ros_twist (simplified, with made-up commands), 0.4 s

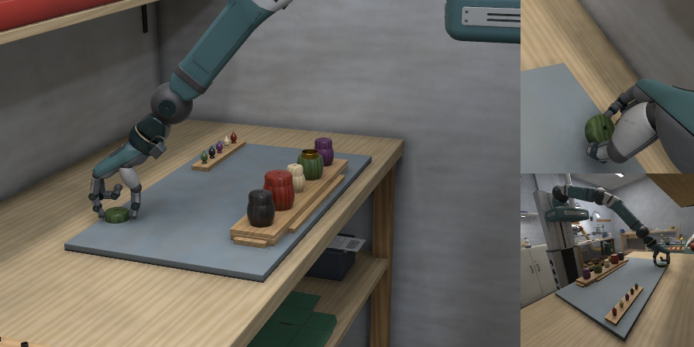R 736 190 29, 0 0 -100, 97 25 0, 28, tips 15 17 124, 15 76 126, 7 43 74. Base. Camera -90 1494 623, 36 -88 -33, -93 -37 -2

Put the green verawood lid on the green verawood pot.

twist: {linear: {x: 0.001, y: 0.000, z: 0.000}, angular: {x: 0.00, y: 0.00, z: 0.00}}
gripper: {position: 0.012}
thumb: {thumb_x: 0.002, thumb_y: 0.018, thumb_z: -0.004}
index: {index_x: 0.004, index_y: -0.021, index_z: -0.005}
middle: {middle_x: 0.000, middle_y: 0.000, middle_z: -0.006}
cmd_vel: {linear: {x: 0.000, y: 0.000}, angular: {z: 0.000}}
